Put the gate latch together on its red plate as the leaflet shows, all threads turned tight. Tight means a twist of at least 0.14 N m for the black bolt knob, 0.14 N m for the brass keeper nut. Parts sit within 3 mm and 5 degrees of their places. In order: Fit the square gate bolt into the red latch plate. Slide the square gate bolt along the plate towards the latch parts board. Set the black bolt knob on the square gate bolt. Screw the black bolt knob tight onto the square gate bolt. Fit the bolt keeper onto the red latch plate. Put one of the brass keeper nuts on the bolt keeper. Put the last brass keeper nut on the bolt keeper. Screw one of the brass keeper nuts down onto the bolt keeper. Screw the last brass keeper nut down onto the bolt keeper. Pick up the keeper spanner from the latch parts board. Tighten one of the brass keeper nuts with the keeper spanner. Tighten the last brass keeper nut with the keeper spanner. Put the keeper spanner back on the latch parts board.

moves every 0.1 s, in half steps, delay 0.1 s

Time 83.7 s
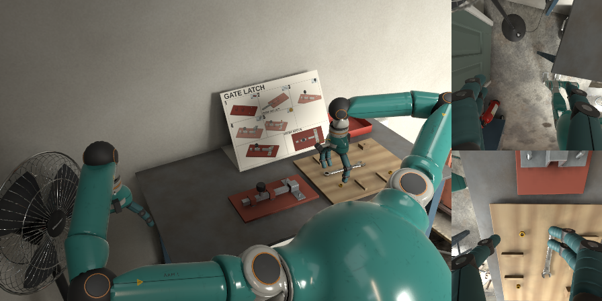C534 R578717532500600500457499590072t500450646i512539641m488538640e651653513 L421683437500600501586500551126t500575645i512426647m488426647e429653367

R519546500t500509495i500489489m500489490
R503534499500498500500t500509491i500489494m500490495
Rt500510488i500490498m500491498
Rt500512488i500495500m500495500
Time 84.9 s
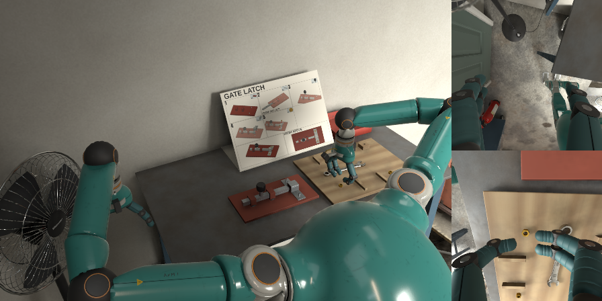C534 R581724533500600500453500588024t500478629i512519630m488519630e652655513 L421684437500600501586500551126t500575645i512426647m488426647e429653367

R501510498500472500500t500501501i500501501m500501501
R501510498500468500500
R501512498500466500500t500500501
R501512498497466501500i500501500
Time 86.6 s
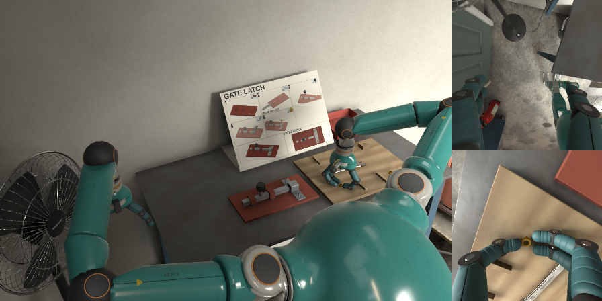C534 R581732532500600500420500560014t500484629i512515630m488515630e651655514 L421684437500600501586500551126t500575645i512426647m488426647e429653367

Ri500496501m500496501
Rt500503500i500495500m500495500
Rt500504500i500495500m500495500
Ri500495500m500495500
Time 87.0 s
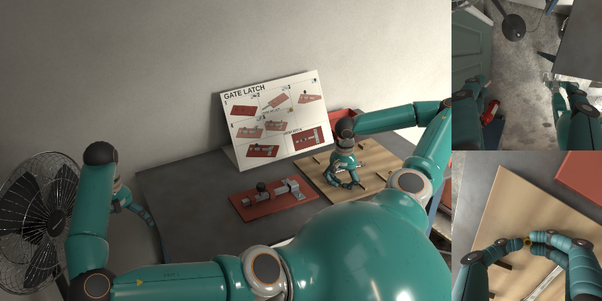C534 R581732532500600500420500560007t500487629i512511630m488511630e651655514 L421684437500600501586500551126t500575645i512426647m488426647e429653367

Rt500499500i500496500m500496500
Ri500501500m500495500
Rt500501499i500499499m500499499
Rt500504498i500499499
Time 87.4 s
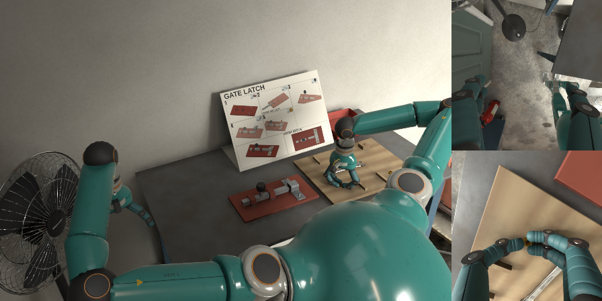C534 R581732532500600500420500560004t500487629i512508630m488507630e651655514 L420684437500600501586500551126t500575645i512426647m488426647e429653367

hold
hold
Ri500498500m500499500
hold
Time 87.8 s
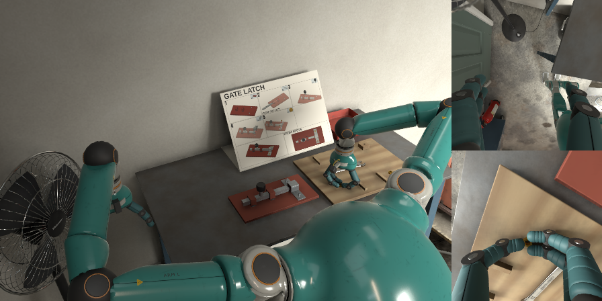C534 R581732532500600500420500560003t500488629i512509630m488508630e651655514 L421684437500600501586500551126t500575645i512426647m488426647e429653367

hold
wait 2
R500502500
R500496500
R500488500
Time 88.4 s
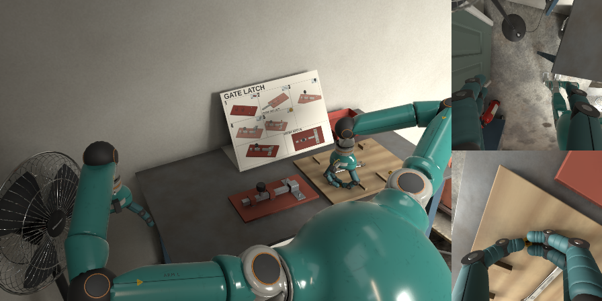C534 R581732532500600500420500561003t500489629i512509630m488508630e651655514 L421684437500600501586500551126t500575645i512426647m488426647e429653367

R500482500
R500478500i500497499m500497499
R500470500
R500464500
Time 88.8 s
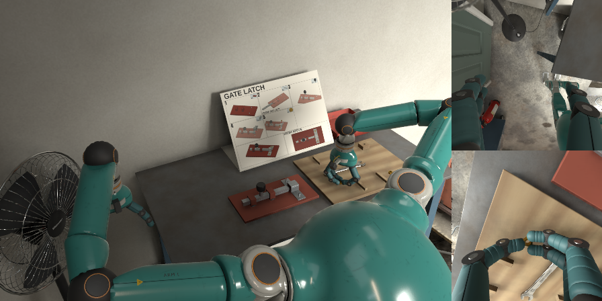C534 R581728532500600500421500561002t500489629i512508631m488508630e652655513 L421684437500600501586500551126t500575645i512426647m488426647e429653367

R500476500
hold
hold
hold
R483488503502488501500
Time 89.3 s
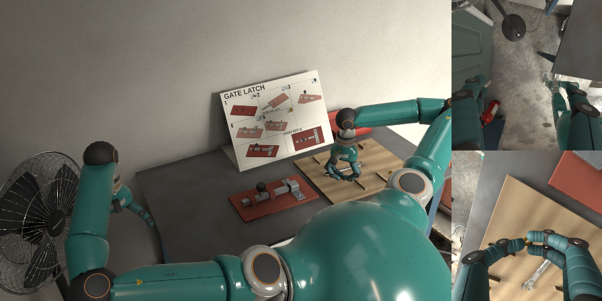C534 R581724532500600500421500561002t500489629i512508631m488508631e652654512 L421684437500600501586500551126t500575645i512426647m488426647e429653367

R462478511501474503500
R429484518501452506500
R402496522503432507500e422478547
R387502526502424508500t500502500i500497498
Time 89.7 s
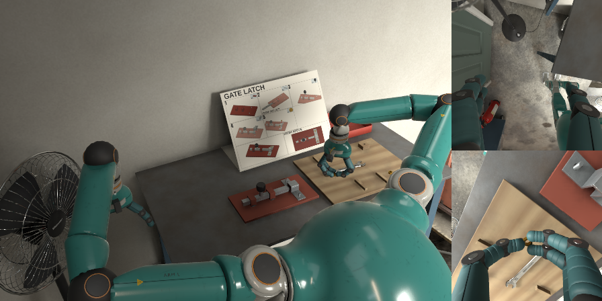C534 R573721534498600500410498544002t500489629i512508631m488508631e646653516 L421683437500600501586500551126t500575645i512426647m488426647e429653367

R383500528501420510500
R386502528500420512500
R393504525500426512500
R421516518499444509500
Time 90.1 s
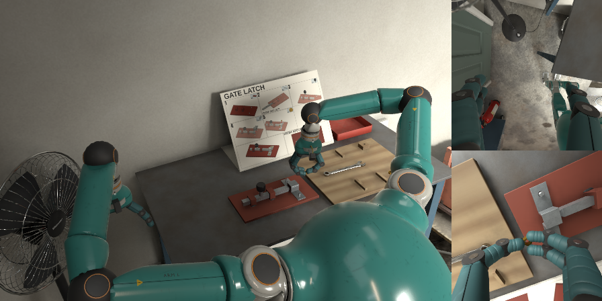C534 R545721540491600497403491480002t500488630i512508631m488507631e620651528 L421683437500600501586500551126t500575645i512426647m488426647e429653367

R455526511499466504500e458508513
R480520506501484503500e480504506
hold
hold
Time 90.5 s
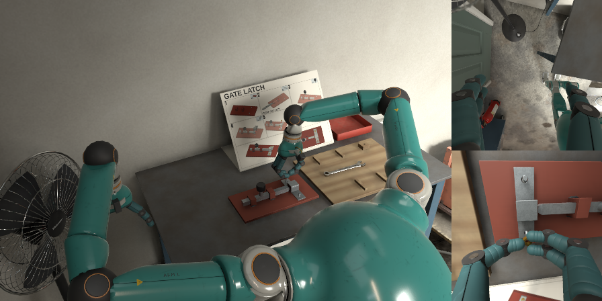C534 R536724542489599495410488459002t500488630i512508631m488507631e614653530 L420683437500600501586500551126t500575645i512426647m488426647e429653367

hold
R501510498
R502520497500502500500
R501522498
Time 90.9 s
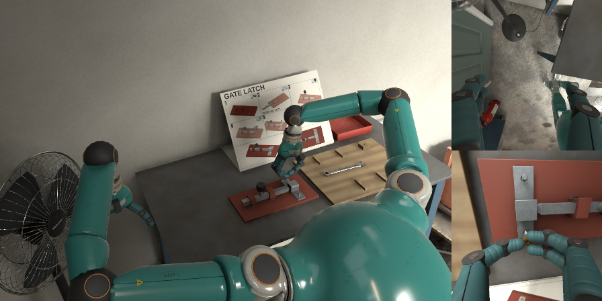C534 R536726542489599495410488459002t500488630i512508631m488507631e614654530 L421684437500600501586500551126t500575645i512426647m488426647e429653367

R500516500
R500512500
R501512498500502500500t500504498
R501508498500516500500
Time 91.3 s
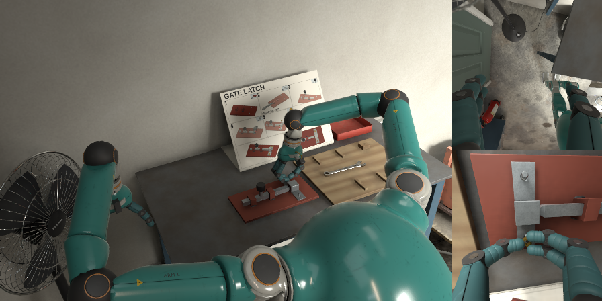C534 R535729542489599495409488460002t500489630i512508630m488508631e614655531 L420684437500600501586500551126t500575645i512426647m488426647e429653367

R504504498500534500500
R504504498501548498500
R502504497499556497500e498486496
R502504497498560499500
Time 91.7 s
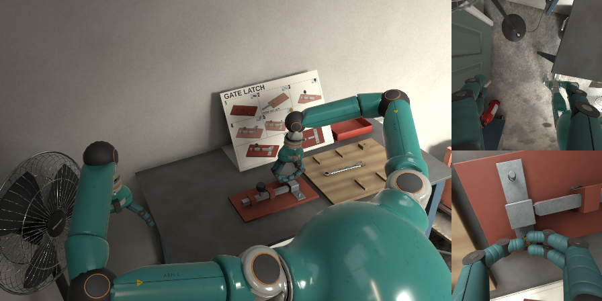C534 R535729541488599499402488485002t500489629i512508630m488508631e614654530 L420684437500600501586500551126t500575645i512426647m488426647e429653367

R502502497500560500500
R502502497500554500500
R501502498500542500500
R501502498498526499500
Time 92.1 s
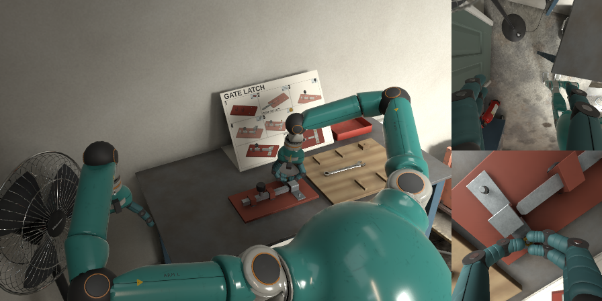C534 R536729541488599503403487521002t500489629i512508630m488509631e614652530 L420684437500600501586500551126t500575645i512426647m488426647e429653367

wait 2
Rt500502499m500497499
Rt500501500i500499500m500499500
Rt500499500i500501500m500501500
Rt500498500i500502500m500502500
Rt500496500i500504500m500504500
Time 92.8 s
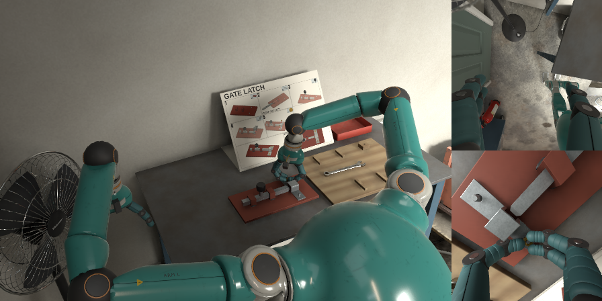C534 R536729541488599504406488532004t500488630i512509630m488510631e614652530 L421684437500600501586500551126t500575645i512426647m488426647e429653367

Rt500495500i500505500m500505500
Rt500492500i500511500m500511500
R500500500
Ri500506501m500506500
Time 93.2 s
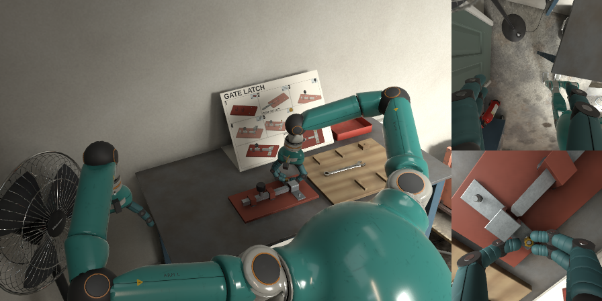C534 R536730541488599503406488532020t500481630i512517630m488518631e614652530 L421684437500600501586500551126t500575645i512426647m488426647e429653367

hold
hold
Rm500499500
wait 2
R500496500
R500474500
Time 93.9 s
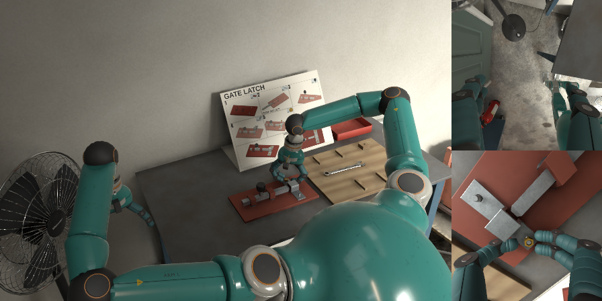C534 R536730541488599503406488532023t500479630i512519631m488519631e614652530 L421684437500600501586500551126t500575645i512426647m488426647e429653367

R506452502501496498500e511478491
R534442503501478498500e537478484
R569448505499456497500e568488477
R602468505499436497500e591504471
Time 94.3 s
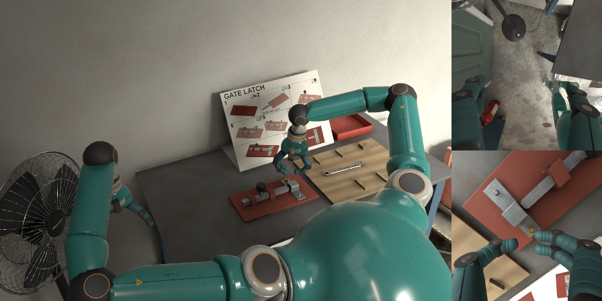C534 R543719542489599502402489516023t500479630i512519631m488519631e622648526 L420684437500600501586500551126t500575645i512426647m488426647e429653367

R618488506498424496500
R624500505499420494500
R624500505501420496500
R625500506501420496500
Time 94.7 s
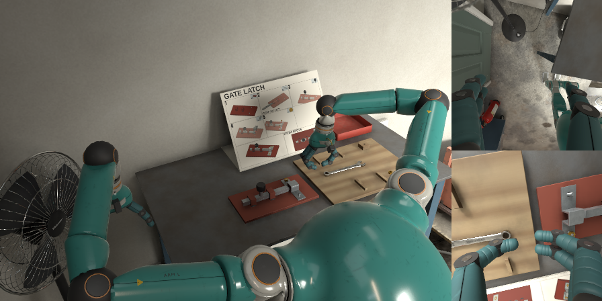C534 R570717543492600497409492460023t500479630i512519631m488519631e644653518 L420684437500600501586500551126t500575645i512426647m488426647e429653367

R624500505502420494500
R623500506503418495500
R624500505503418495500
R625498506502418497500
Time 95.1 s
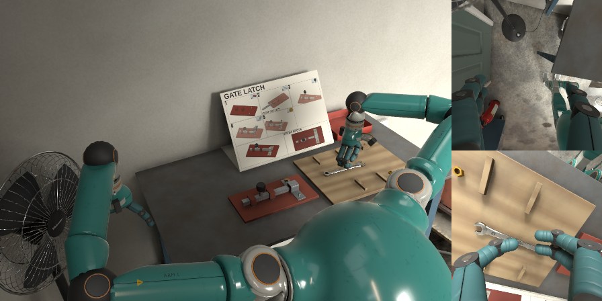C534 R597718545497600497447496415023t500479630i512519631m488519631e660657505 L420684437500600501586500551126t500575645i512426647m488426647e429653367

R624498505504420498500
R622500504504420498500e551524430
R612506504504426498500e542526437
R579522504503446499500e526520457
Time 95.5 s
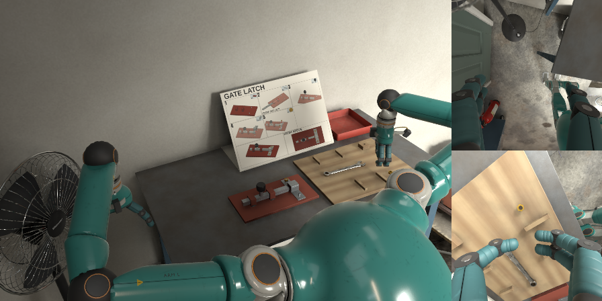C534 R620718546500600499495499400023t500479630i512519631m488519631e670660494 L421684437500600501586500551126t500575645i512426647m488426647e429653367

R543536500501470498500e514512476
R518528502501486498500
hold
R500500500500500500500
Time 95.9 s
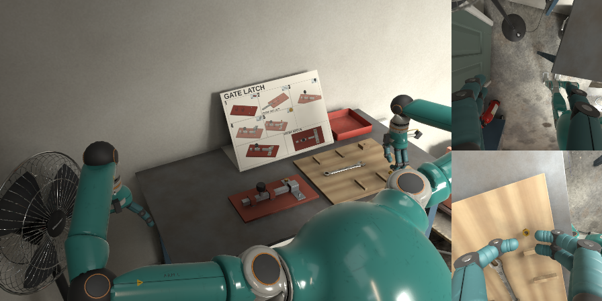C534 R629723547500600500516500401023t500479630i512519631m488519631e674663487 L421684437500600501586500551126t500575645i512426647m488426647e429653367

R498500499
R498504499
R497518501500504500500
R496534502500508500500
R496538502500508500500
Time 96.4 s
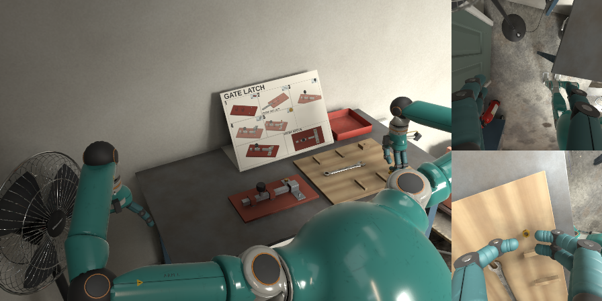C534 R628727547500600500513500401023t500479630i512519631m488519631e673663488 L421684437500600501586500551126t500575645i512426647m488426647e429653367

R499532502
R500524500
R500516500
R500508500
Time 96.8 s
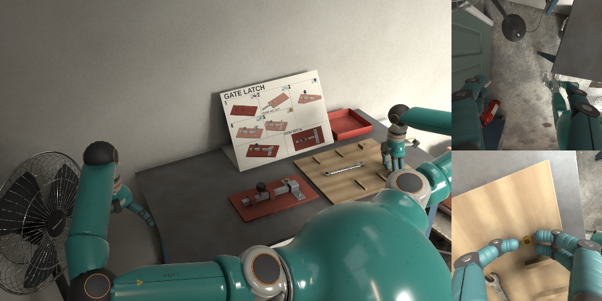C534 R628732547500600500511500401023t500479629i512519631m488519631e673663488 L421684437500600501586500551126t500575645i512426647m488426647e429653367

hold
R500504500
Rm500501500
Rt500504500i500496500m500496500
Rt500505500i500495500m500495500
Ri500495500
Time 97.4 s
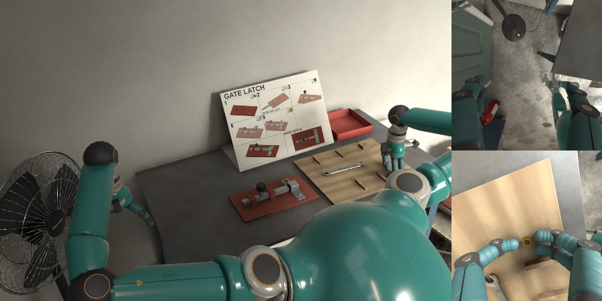C534 R628732547500600500511500401018t500482629i512517631m488517630e673663488 L420684437500600501586500551126t500575645i512426647m488426647e429653367

Rt500503500i500495500m500495500
Rt500503500i500495500m500495500
Ri500495500
Rt500503500i500495500m500496500
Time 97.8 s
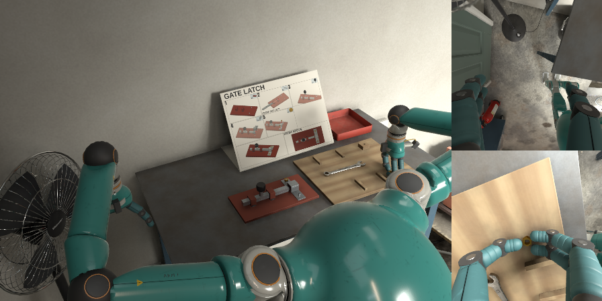C534 R628732547500600500511500401009t500485629i512511630m488511630e673663488 L420684437500600501586500551126t500575645i512426647m488426647e429653367

Rt500503501i500495501m500496501
Rt500503501m500496501
Rt500499501m500496501
Rt500499500i500499500m500499500
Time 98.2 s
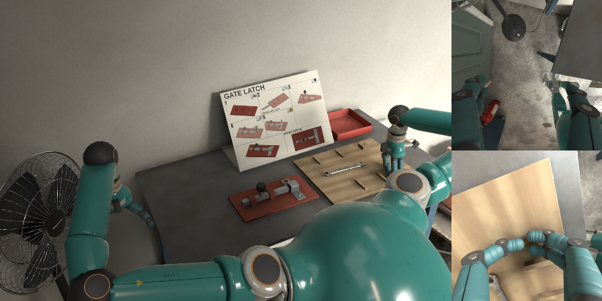C534 R628732547500600500511500401003t500487630i512508631m488508631e673663488 L420684437500600501586500551126t500575645i512426647m488426647e429653367

Rt500502499i500498499m500499499
Rt500504498i500498498
Rm500499499
Ri500497499m500498499
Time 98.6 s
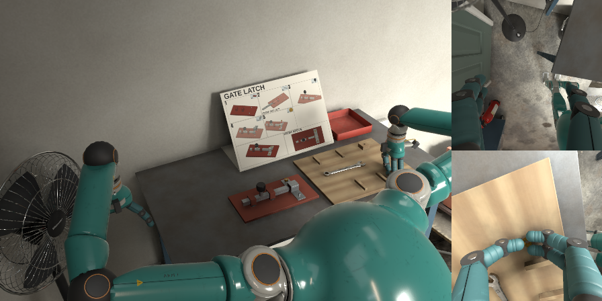C534 R628732547500600500511500401003t500488629i512507630m488508630e673663488 L420684437500600501586500551126t500575645i512426647m488426647e429653367

hold
hold
hold
hold
R502496501
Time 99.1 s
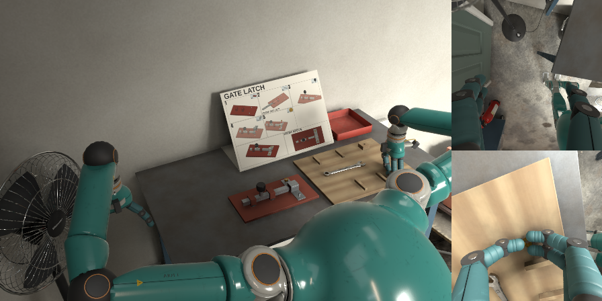C534 R628732547500600500511500401003t500488629i512507630m488508630e673663488 L420684437500600501586500551126t500575645i512426647m488426647e429653367

R502488501
R500482500
R500478500
R500470500
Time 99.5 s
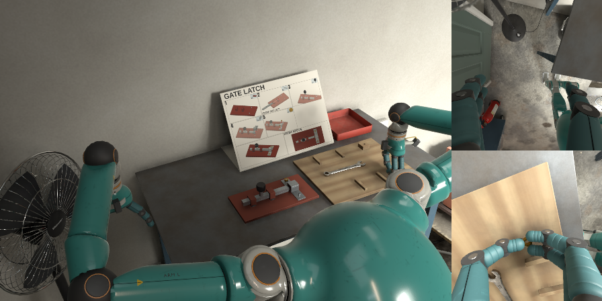C534 R628730547500600500511500401002t500488629i512507631m488508630e673663488 L421684437500600501586500551126t500575645i512426647m488426647e429653367

R499464502
R500476500
hold
hold
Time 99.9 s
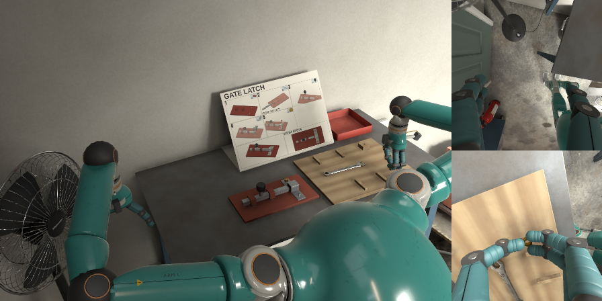C534 R628724547500600500511500401002t500488629i512507631m488508630e673662487 L421684437500600501586500551126t500575645i512426647m488426647e429653367

hold
R483488496500504500500
R463476490498510499500
R434482483497516501500
R413494476497522501500
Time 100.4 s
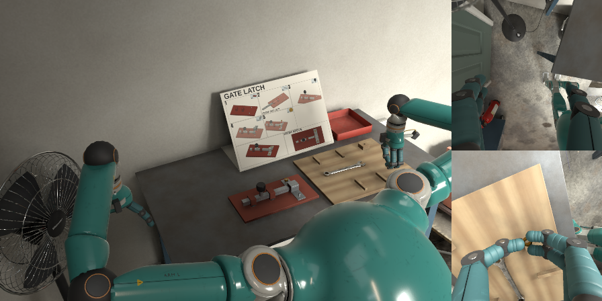C534 R623721546500600499506499400002t500488629i512507631m488508630e671661491 L421683437500600501586500551126t500575645i512426647m488426647e429653367

R401500473496526499500
R397502471494526501500
R397502471496526502500
R397500471496526502500
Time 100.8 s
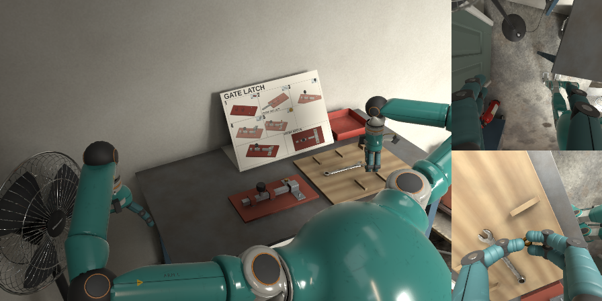C534 R601721539500600496487496401002t500488629i512507631m488508630e663658502 L421684437500600501586500551126t500575645i512426647m488426647e429653367

R399500472494528501500
R399502472494528501500e437476556
R398502473496526502500
R396498472498526503500
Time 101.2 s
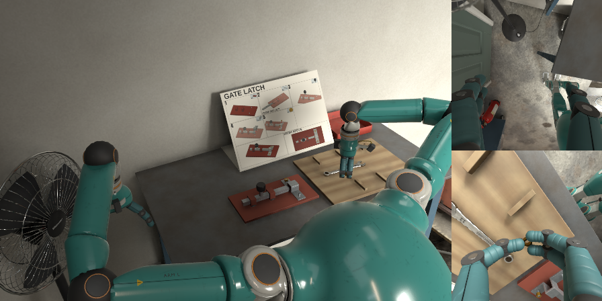C534 R582721533499600493470493405002t500488629i512507631m488508630e653655512 L421683437500600501586500551126t500575645i512426647m488426647e429653367

R399502472496526502500
R399500472496526502500
R399500472498526503500t500503500i500496498m500497499
R406502472497526505500e419484528
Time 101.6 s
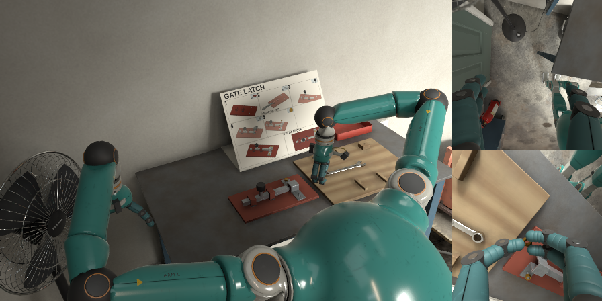C534 R557721526496600491450490414002t500488629i512507631m488508630e631650524 L421684437500600501586500551126t500575645i512426647m488426647e429653367

R432516479498520503500
R460528488499510502500
R483524496499504502500
hold
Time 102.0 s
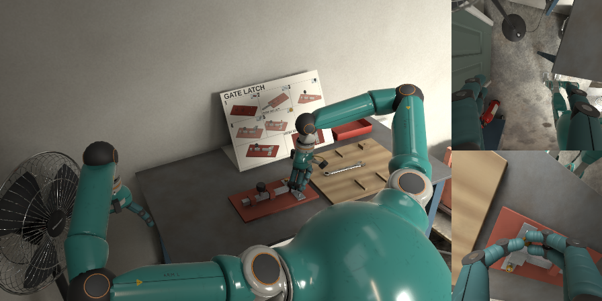C534 R545724522493599491441489420002t500488630i512506631m488508631e621649527 L420684437500600501586500551126t500575645i512426647m488426647e429653367

hold
hold
R501510498
R503520499
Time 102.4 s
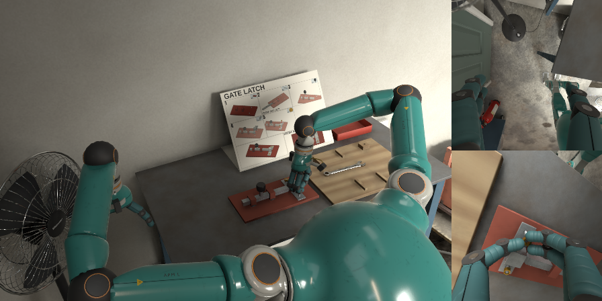C534 R544725522493599490440488421002t500488630i512506631m488508631e621650527 L421684437500600501586500551126t500575645i512426647m488426647e429653367

R502520501
R500512500
R500510500
R500512500500502500500
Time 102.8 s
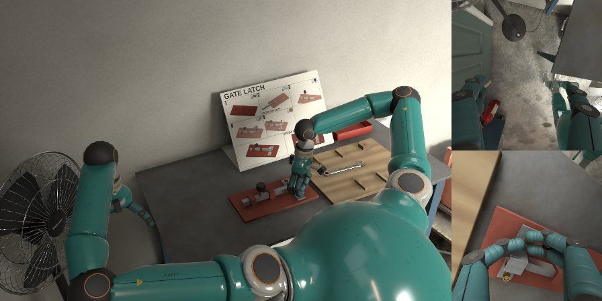C534 R544729521493599490440488421002t500488630i512506631m488508631e621652528 L421684437500600501586500551126t500575645i512426647m488426647e429653367

R500508500500516500500
R502504501500532500500
R502504501500548500500e508494496
R502504501500558500500t500503498i500498499
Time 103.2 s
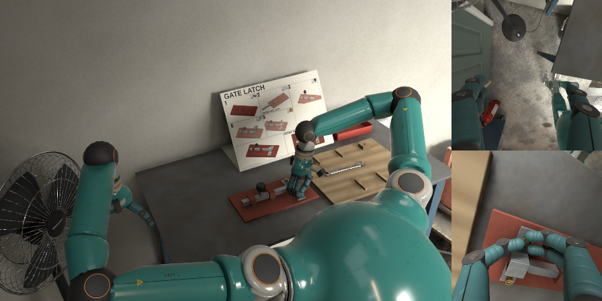C534 R544729521491599491432488428002t500488630i512506630m488508631e621652528 L421683437500600501586500551126t500575645i512426647m488426647e429653367

R502504501500560500500
R503504499501560498500e501490496
R503504499501552498500
R502504501498542499500
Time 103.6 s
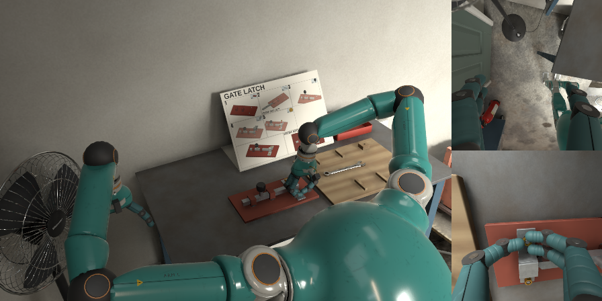C534 R544730521488599497406488467002t500488630i512506630m488508631e622649527 L421684437500600501586500551126t500575645i512426647m488426647e429653367

R502504501498526499500
R502504501500510500500
hold
hold
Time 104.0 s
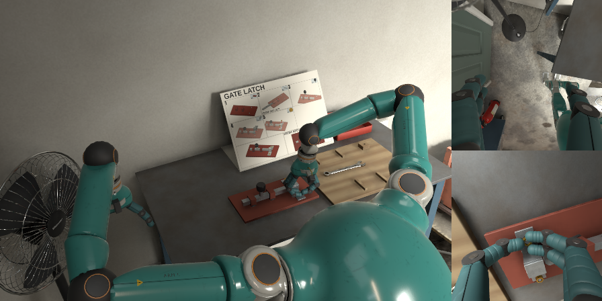C534 R544730521488599498402487482002t500488630i512506630m488508631e623649527 L421684437500600501586500551126t500575645i512426647m488426647e429653367

Rt500502499i500499500m500498499
Rt500500501i500499500m500499500
Rt500498500i500502500m500502500
Rt500497500i500503500m500503500
Rt500495500i500505500m500505500
Rt500493500i500511501m500509500
R500500500t500495500i500512501
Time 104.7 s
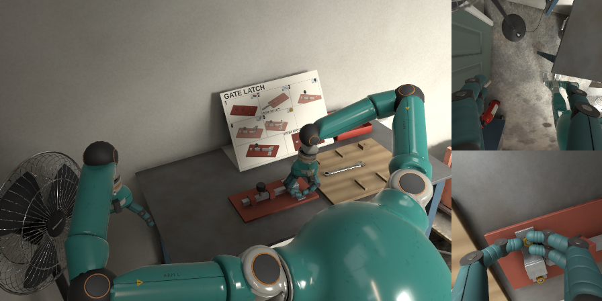C534 R544730521488599498402488482009t500484630i512509630m488512631e623649527 L421684437500600501586500551126t500575645i512426647m488426647e429653367

hold
Ri500504500m500502500
Ri500501500
Ri500499500
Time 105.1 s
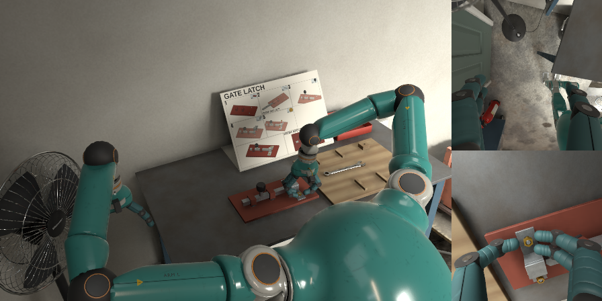C534 R544730521488599498402488482021t500480630i512519631m488518631e623649527 L421684437500600501586500551126t500575645i512426647m488426647e429653367

hold
R500494500499500497500
R500482500502500494500
R499474502501500491500
R497472501501500491500
R496476499504474491500
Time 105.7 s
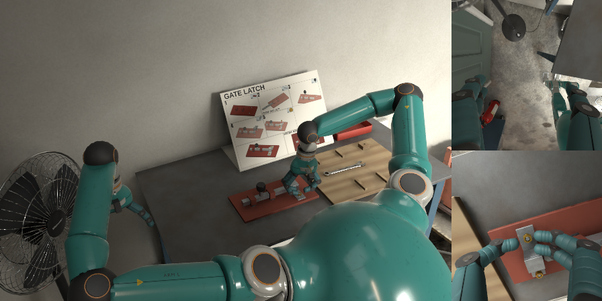C534 R544726521492600498402492482021t500480630i512518631m488518631e620647526 L421684437500600501586500551126t500575645i512426647m488426647e429653367

R495482497505428489500e472490503
R495486497504394491500e476494503
R497488498501384496500e491502503
R501488498498384499500e501508503
